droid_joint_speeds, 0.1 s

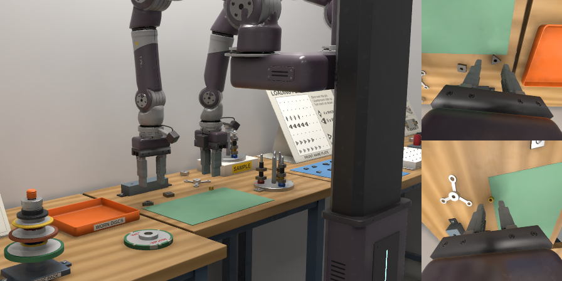R joints -37 57 43 69 -1 11 -53, 358 33 60, 0 0 -100, -100 0 0, 31. L joints 12 61 29 96 -2 -5 -20, 364 255 69, 0 0 -100, 16 99 0, 45. Torso joints 948. Base. Camera -811 1201 446, 70 -70 -17, -71 -71 0

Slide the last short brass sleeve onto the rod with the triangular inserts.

[-0.01, 0.08, -0.01, -0.07, 0.00, 0.00, 0.00, 0.67, 0.15, 0.21, -0.07, -0.22, -0.17, 0.09, 0.01, 0.52, 0.001, 0.000, 0.000, 0.00]
